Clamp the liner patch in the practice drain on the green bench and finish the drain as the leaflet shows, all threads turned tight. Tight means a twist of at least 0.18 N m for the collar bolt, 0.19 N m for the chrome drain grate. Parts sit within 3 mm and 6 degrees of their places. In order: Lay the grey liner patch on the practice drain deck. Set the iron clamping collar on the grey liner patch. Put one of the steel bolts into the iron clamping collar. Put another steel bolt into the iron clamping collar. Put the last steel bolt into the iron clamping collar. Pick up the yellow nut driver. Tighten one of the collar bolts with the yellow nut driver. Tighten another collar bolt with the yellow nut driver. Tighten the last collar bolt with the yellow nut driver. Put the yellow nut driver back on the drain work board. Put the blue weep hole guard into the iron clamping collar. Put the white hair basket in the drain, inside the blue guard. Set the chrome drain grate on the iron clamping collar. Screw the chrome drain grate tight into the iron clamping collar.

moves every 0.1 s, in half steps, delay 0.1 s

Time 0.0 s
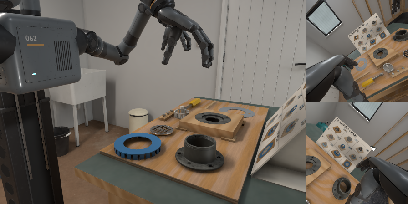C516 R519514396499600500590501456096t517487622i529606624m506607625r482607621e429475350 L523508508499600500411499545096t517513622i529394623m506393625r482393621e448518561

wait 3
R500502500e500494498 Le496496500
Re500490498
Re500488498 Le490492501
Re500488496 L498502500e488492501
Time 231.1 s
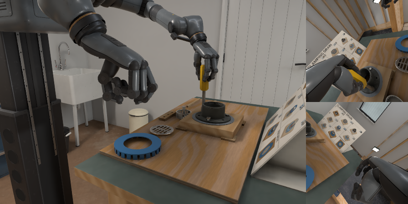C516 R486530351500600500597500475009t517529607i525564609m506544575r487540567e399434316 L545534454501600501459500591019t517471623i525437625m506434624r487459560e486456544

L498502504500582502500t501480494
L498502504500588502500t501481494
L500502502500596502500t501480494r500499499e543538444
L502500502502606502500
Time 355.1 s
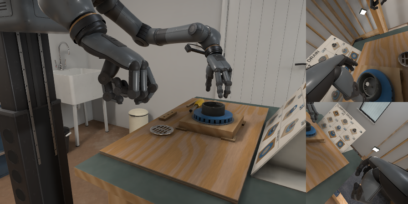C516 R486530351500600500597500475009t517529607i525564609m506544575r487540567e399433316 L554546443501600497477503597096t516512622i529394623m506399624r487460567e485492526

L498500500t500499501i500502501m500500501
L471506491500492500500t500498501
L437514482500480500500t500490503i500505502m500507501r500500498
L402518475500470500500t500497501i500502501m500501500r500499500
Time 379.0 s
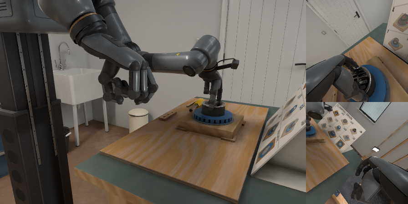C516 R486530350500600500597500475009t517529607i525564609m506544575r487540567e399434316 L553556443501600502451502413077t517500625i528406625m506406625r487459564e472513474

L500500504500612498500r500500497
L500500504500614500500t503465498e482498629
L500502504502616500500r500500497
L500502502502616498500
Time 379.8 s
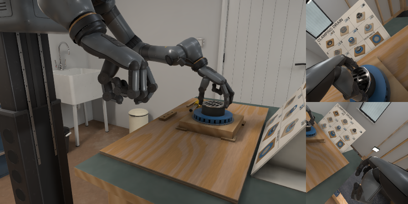C516 R486530351500600500597500475009t517529607i525564609m506544575r487540567e399434316 L552557443502600500423502564076t516499624i528407625m506406624r487458558e475501526

L500502502500596502500r500499499
L500502502500592502500
L500502504500590502500
L500500502500594502500t504467499m500518499
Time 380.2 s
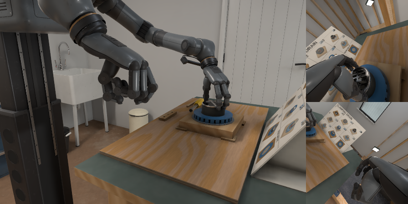C516 R486530351500600500597500475009t517529607i525564609m506544575r487540567e399434316 L553557444501600499480501598076t516499624i528406624m506406624r486457557e489485528

L500500500500598502500
L502500500500606502500
L502500500500608500500
L500498498500580500500
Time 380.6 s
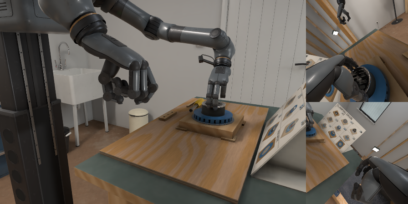C516 R486530351500600500597500475009t517529607i525564609m506544575r487540567e399434316 L553557444500600498544502590076t517499625i528406625m506406624r486457557e497484515

L498498500500536500500
hold
L498498502t500465498m500516498
L498498502502500500500
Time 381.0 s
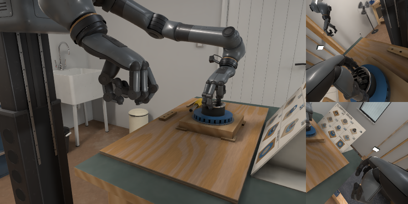C516 R486530351500600500597500475009t517529607i525564609m506544575r487540567e399434316 L553557444499600498565502576076t519500625i528407625m506407625r486457557e502483505

L500498500502504500500
L500500500500514500500
L500500500500530500500
L500500502502562498500
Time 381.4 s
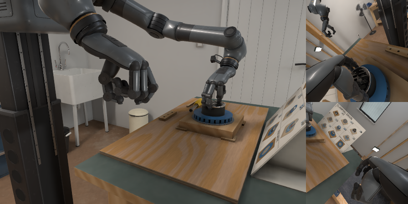C516 R486530351500600500597500475009t517529607i525564609m506544575r487540567e399434316 L553557444498600498573502569076t518500625i528407625m506407625r486457557e503483501

L500500500502580498500
L500498500500556500500
Lt498466498i499518501
Lt494466498i499518501
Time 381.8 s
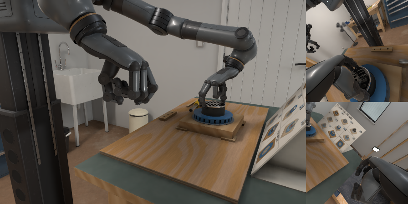C516 R486530350500600500597500475009t517529607i525564609m506544575r487540567e399434316 L553557444498600499593502538076t522500625i528407625m506407624r486457557e506480488

L500498500500502500500
hold
Lt494466498i499517501
hold
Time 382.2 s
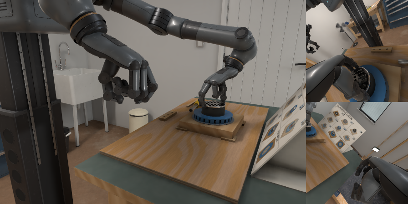C516 R486530351500600500597500475009t517529607i525564609m506544575r487540567e399434316 L553557444498600499593502538076t521499625i528407625m506406624r486457557e506480488

L500500498500510498500
L500500498500522498500t493467498i500517500
L500498496500528500500
L503498492500526500500
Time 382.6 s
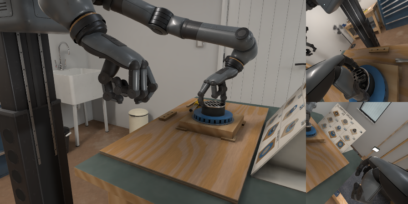C516 R486530351500600500597500475009t517529607i525564609m506544575r487540567e399434316 L553557445498600500595502530075t520499625i528408625m506406624r486457557e506480486

L503498488498518500500t493467497i500515500m500519498
R500502496 Lt492468497i500515500
Li500515500
Li500515501
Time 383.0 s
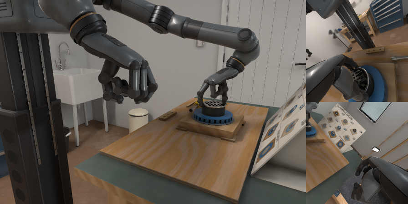C516 R486530351500600500597500475009t517529607i525564609m506544575r487540567e399434316 L553557445497600500598503521075t518499624i528408625m506405624r486457557e506479482

Li500515501
Li500515501
Lt496482500i500509500m500511500
Lt500498500i500501500m500501500
Lt500501500i500499500m500499500
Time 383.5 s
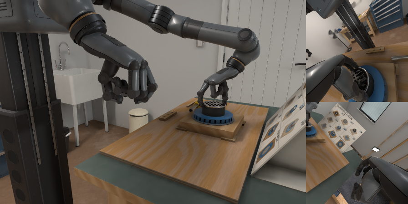C516 R486530351500600500597500475009t517529607i525564609m506544575r487540567e398434316 L553557445497600500598503521076t518500624i528408625m506405624r486457557e507479481

L501500494t500501500i500499500m500498500
L500500496500502498500t499501500i500499500m500498500
Lt499501501i500498500m500498500
Lt499507499i500496501m500493500r500501503
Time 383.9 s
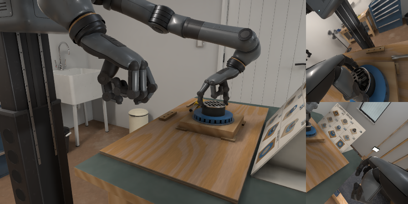C516 R486530351500600500597500474009t517529607i525564609m506544575r487540567e398434316 L553557444498600500598502520081t518502624i528405625m506403624r486457557e507478481

R502500502 L500500502t499508498i500495500r500501505
Lt499505498i500495499r500501505
Lt500502499i500497499r500501505
Lr500501505
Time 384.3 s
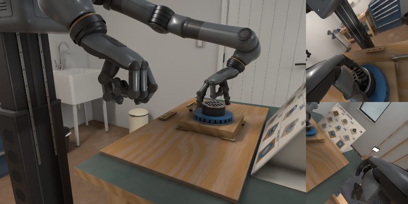C516 R486530351500600500597500475009t517529607i525564609m506544575r487540567e399434316 L553557444498600500598502519094t517509623i528402626m506397624r487459561e507479481

hold
L498500498
Lr500500501
L500500500
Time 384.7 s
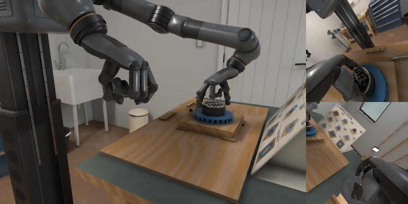C516 R486530351500600500597500475009t517529607i525564609m506544575r487540567e399434316 L553557444498600500598502520095t517510623i529399625m506396624r487460566e506479481

hold
hold
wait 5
L500494500
L500480500
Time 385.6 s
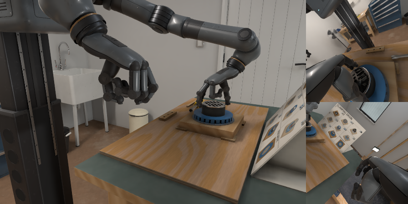C516 R486530351500600500597500475009t517529607i525564609m506544575r487540567e399434316 L553557444498600500598502520095t517510623i529399625m506396624r487460566e507479482

L500462504500496500500
R498498500 L497438512500488500500
L497426528500466500500e501484597
L497430550500436500500
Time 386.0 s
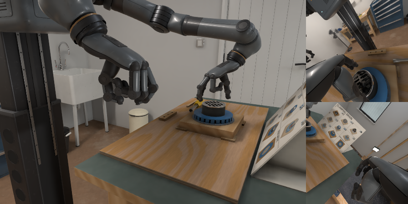C516 R486530350500600500597500475009t517529607i525564609m506544575r487540567e398434316 L553547445499600500596501526095t517510623i529399625m506396624r487460566e507476495

L496438566500414500500
L493442572500406502500
L493442572500404502500e439466641
L494444566498408500500e434450626
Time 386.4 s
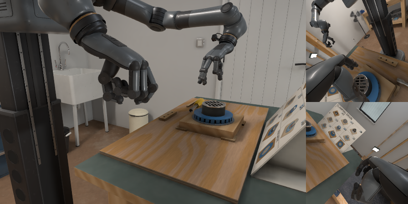C516 R486530351500600500597500475009t517529607i525564609m506544575r487540567e399433316 L553533458499600500563500578095t517510622i529399625m506396624r487460566e498472526

L495450558498418500500
L496462544500436502500
L497476528500458502500
hold
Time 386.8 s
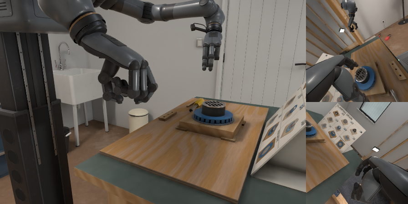C516 R486530351500600500597500475009t517529607i525564609m506544575r487540567e399433316 L552523470499600500513500599095t517510622i529399625m506396624r487460566e486462542

L504500502500496500500
hold
L500500500500500500500
hold
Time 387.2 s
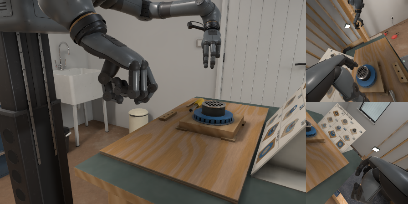C516 R486530351500600500597500475009t517529607i525564609m506544575r487540567e399433316 L552523470499600500509500600095t517510622i529399625m506396624r487460566e486461543

hold
hold
hold
hold
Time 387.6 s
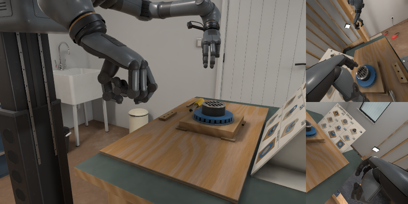C516 R486530351500600500597500475009t517529607i525564609m506544575r487540567e399433316 L552523470499600500509500600095t517510622i529399625m506396624r487460566e486461543

hold
hold
hold
R500500500
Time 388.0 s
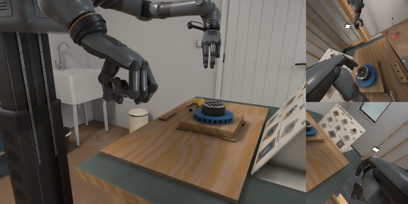C516 R486530351500600500597500475009t517529607i525564609m506544575r487540567e399433316 L552523470499600500509500600095t517510622i529399625m506396624r487460566e486461543

hold
hold
hold
L500500500
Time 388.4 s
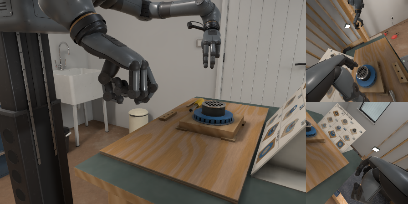C516 R486530351500600500597500475009t517529607i525564609m506544575r487540567e399433316 L552523470499600500509500600095t517510622i529399625m506396624r487460566e486461543

hold
hold
hold
hold
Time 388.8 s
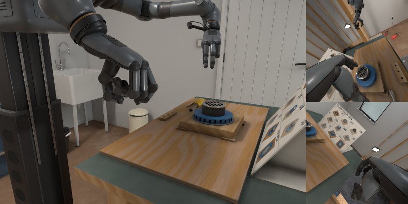C516 R486530351500600500597500475009t517529607i525564609m506544575r487540567e399433316 L552523470499600500509500600095t517510622i529399625m506396624r487460566e486461543

done
